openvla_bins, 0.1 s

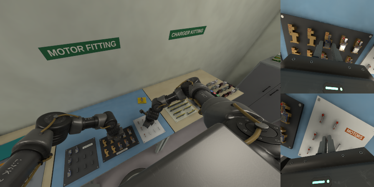R 44 272 820, -22 61 76, 42 -64 64, 5. L -179 350 742, -4 65 76, 91 -30 30, 28. Base. Camera 797, 0 -71 -71

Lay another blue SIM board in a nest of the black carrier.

128 128 127 128 128 128 14 128 127 127 128 128 128 76 128 128 128
